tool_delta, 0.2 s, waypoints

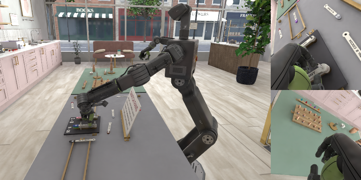R 92 293 1769, -1 100 0, -98 -1 20, 8, tips 18 30 107, 18 63 108, 6 43 74, -10 41 66, -21 39 60. L -243 535 931, 0 100 0, 14 0 -99, 8, tips 18 -30 107, 18 -63 107, 6 -43 74, -10 -41 65, -22 -40 58. Base. Camera 561, 1 32 95, 100 -2 0

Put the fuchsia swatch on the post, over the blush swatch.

R500500500500500500499t500499500i500500500m500500500r500500500l501500499 L500500498500500500499t500499500i500501500m500500500r500501501l501501501 B500500500
